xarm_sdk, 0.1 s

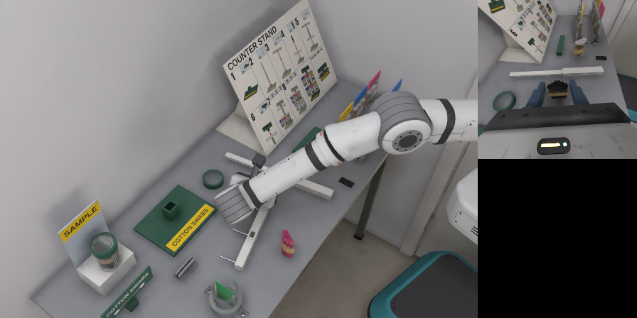R 500 454 848, 37 -74 -56, -89 -45 1, 48. Camera -90 989 1827, 53 -40 -75, -61 -79 -1
arm.set_servo_cartesian([500.4, 453.6, 848.3, 179.0, -55.6, -62.3])
arm.set_gripper_position(370)

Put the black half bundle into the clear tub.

arm.set_servo_cartesian([494.7, 466.6, 859.0, 179.0, -55.6, -53.8])
arm.set_gripper_position(325)
